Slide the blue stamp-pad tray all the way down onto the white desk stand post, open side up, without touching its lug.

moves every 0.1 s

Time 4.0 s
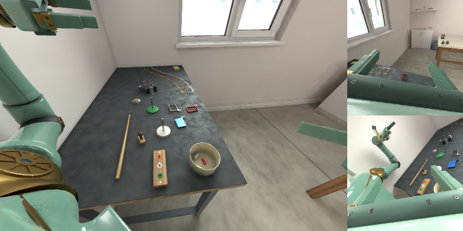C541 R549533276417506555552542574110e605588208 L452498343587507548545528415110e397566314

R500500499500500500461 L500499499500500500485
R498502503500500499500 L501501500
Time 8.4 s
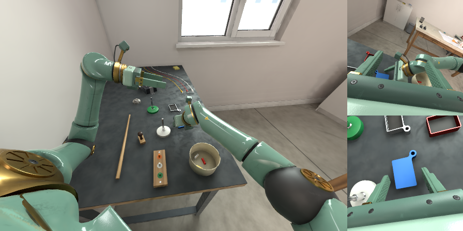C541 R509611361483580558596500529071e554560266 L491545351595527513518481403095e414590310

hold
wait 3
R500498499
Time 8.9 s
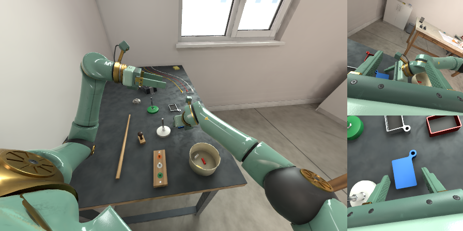C541 R509611361483580558596500529071e554560266 L491545351595527513518481403095e414590310

hold
hold
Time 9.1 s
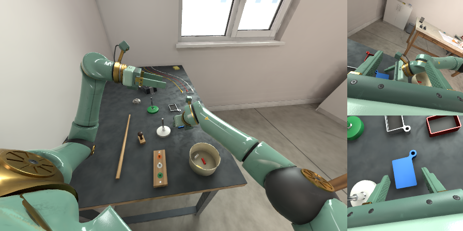C541 R509611361483580558596500529071e554560266 L491545351595527513518481403095e414590310

hold
R499500500500500500460
R499500499500500500460
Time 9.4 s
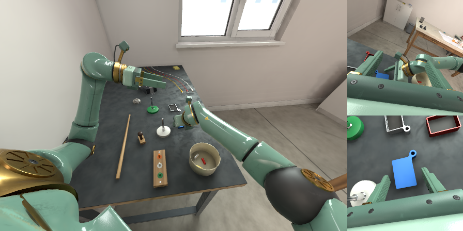C541 R509611361483580558596500529071e554560266 L491545351595527513518481403095e414590310

R500499499500500500460
hold
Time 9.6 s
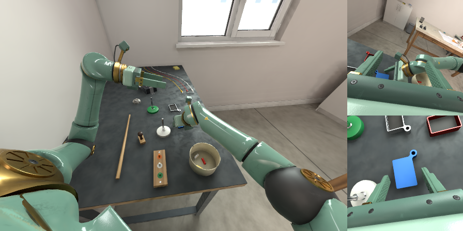C541 R509611360483580558596500529071e554560266 L491545351595527513518481403095e414590310

R500499500
R500499500500500500460
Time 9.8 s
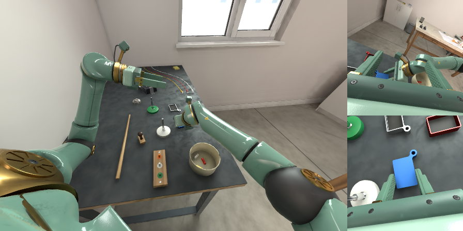C541 R509611361483580558596500529044e554560266 L491545351595527513518481403095e414590310

R499499499500500500490
R500499499500500500490
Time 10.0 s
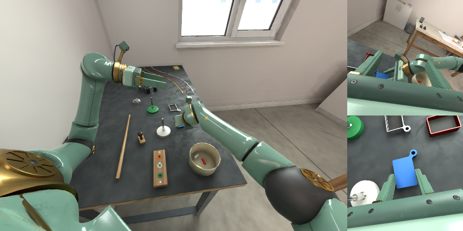C541 R509611361483580558596500529044e554559266 L491545351595527513518481403095e414590310

R500500499501500500490
hold
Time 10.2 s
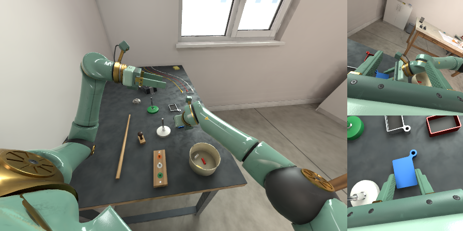C541 R509611360483580558596500529044e554560266 L491545351595527513518481403095e414590310

R500497500500500500500
R500494500 L500500499498501500500
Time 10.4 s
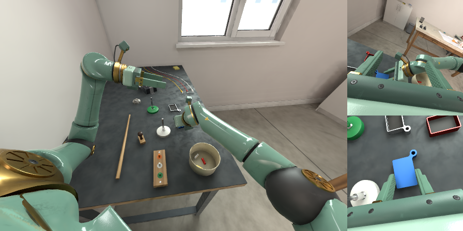C541 R509611360482580558596500529044e555560266 L491545351595527513518481403095e414590310

R499487499501500500500 L502500498495503500500
R500479498502499501500 L504499497491505501500
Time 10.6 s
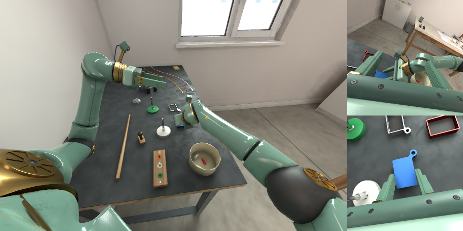C541 R509608360482579558596500529044e555558266 L491545351596527510517478404095e415589311

R501474498504498502500 L506499497489506501500
R502472497508497504500 L507500497487507501500
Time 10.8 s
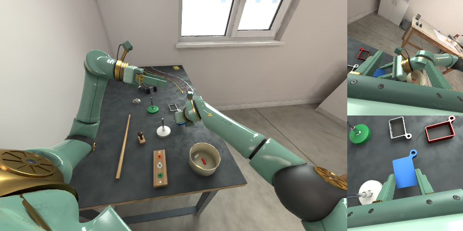C541 R509603360481578560595500530044e559557266 L492545351596529504513471405095e415587313

R502472495513496506500 L507500496485508501500
R502473494515495507500 L507499496485508501500
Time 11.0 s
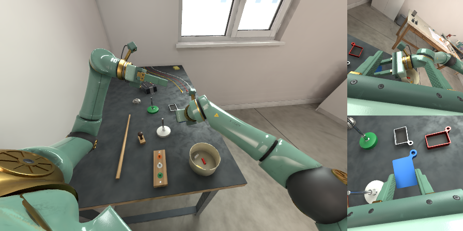C541 R510598359476571566595501533044e565557264 L494546350595530495508461408095e416586315

R502474493516494508500 L507499497485508501500
R502475493517493508500 L506499497485508501500
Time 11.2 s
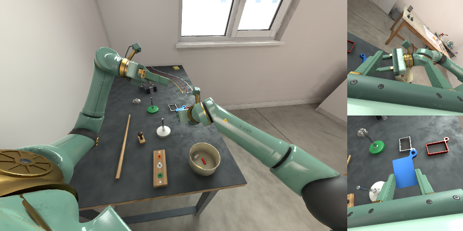C541 R510592358470562572593503537044e572560262 L495545350595529486503451413095e418584317

R502475493517493508500 L506499497485508501500e512496509
R502475492517494509500 L506499496486508501500
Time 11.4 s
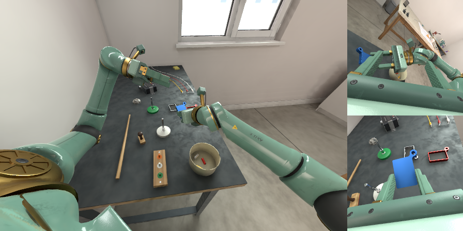C541 R510587356463551577591503542044e577564258 L496545349593528478498441419095e420583319

R503475492517494509500 L507499496486508501500
R503474492517494508500 L506499497486508501500
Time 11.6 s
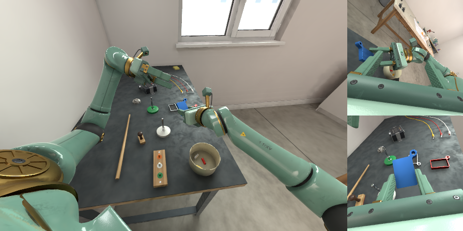C541 R511582355457539581589504546044e581568255 L498545348591527469494433426095e422582320

R502474491517494508500 L506498497485508500500
R502474491517494508500 L506498497485508501500
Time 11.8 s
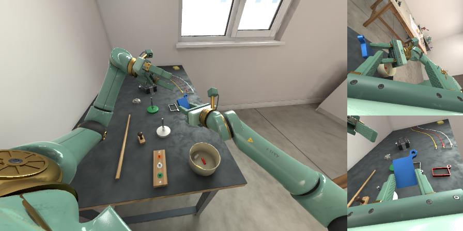C541 R511576353451527583587503550044e583572252 L499545348589523461490426434095e424581322

R503474491517493508500 L506498497485508501500
R503474490517493509500 L506498497486508501500
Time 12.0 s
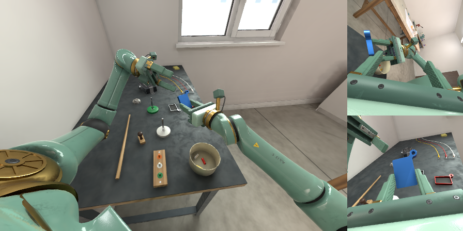C541 R512571351446514583584501554044e585575249 L500545347586519453488419443095e427580323

R503475490517494509500 L506499497486507501500
R502474490517494508500 L506498498486507501500
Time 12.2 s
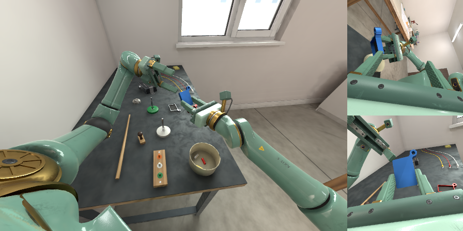C541 R512565349442500582582500558044e586577246 L502545347583515447485413453095e429580324

R502474489517494508500 L506498498485508501500
R503474489517494508500 L506497498485508501500
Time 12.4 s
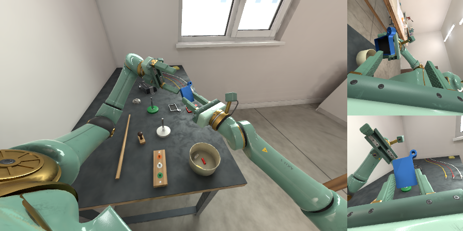C541 R513560347439487578579497561044e587578245 L503544347580510441484408463095e432579325

R503474488517494508500 L506498498485508501500
R504473488517493508500 L505497498486508500500
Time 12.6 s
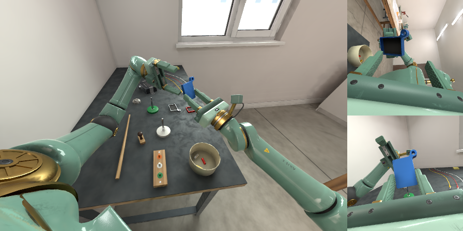C541 R514555344437474573577494564044e589577245 L504544346576503435483405475095e435579326

R503475489516494508500 L505498498486508501500
R503477490515494508500 L505497498487507501500
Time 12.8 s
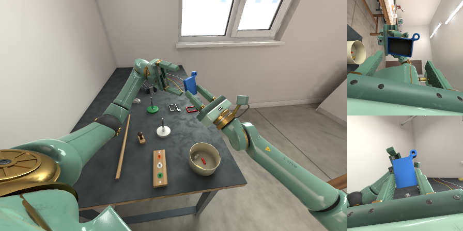C541 R515551343436465568575491566044e590575245 L505543346573498432482403483095e437579326

R502481491512495506500 L504498498490505501500
R502486493509497504500 L502498499493504500500
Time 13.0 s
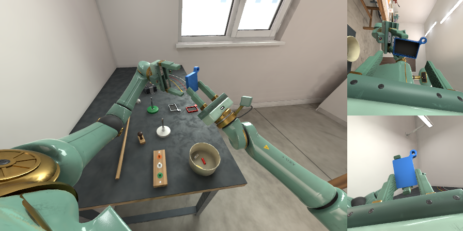C541 R515546340435453560572488568044e589574246 L506543346570492429483402494095e440579326

R501492495505499503500 L501499499496502500500
hold
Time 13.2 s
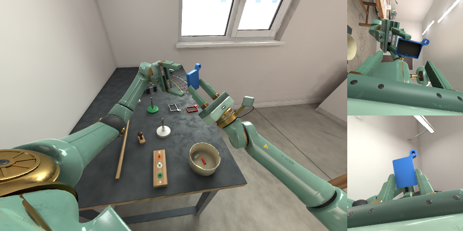C541 R516544339436450558572487568044e589575246 L506543346568489427483402498095e441579326

L500499499500500500500
hold
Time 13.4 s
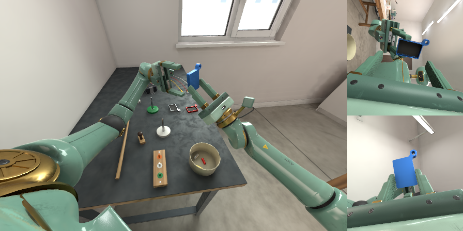C541 R516544339436449557572487568044e589575246 L507543346568489427483402498095e441579326

hold
L503497496e506503498
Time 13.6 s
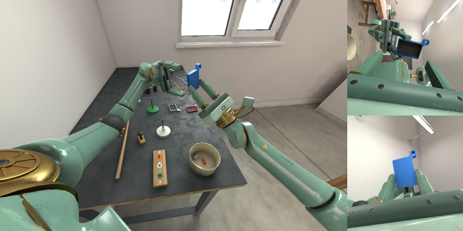C541 R516544339436449557572487568044e589575246 L507543346568489427483402498095e441579326

L508495492
L513493487500501500500
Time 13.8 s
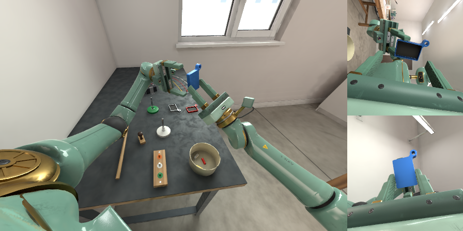C541 R516544339436449557572487568044e589575246 L509542344568489427483402498095e443580326

L516492484
L515493484
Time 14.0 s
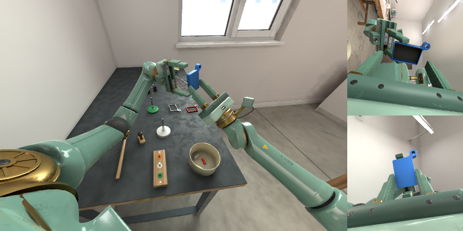C541 R516544339436449557572487568044e588575246 L512540340567489427483401498095e445582325

L512495486
L509497490
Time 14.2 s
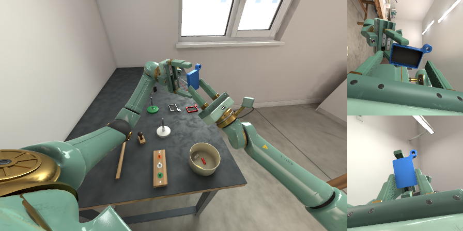C541 R516544339436449557572487568044e589575246 L515539338567489427483402498095e447583324

L506498493
hold
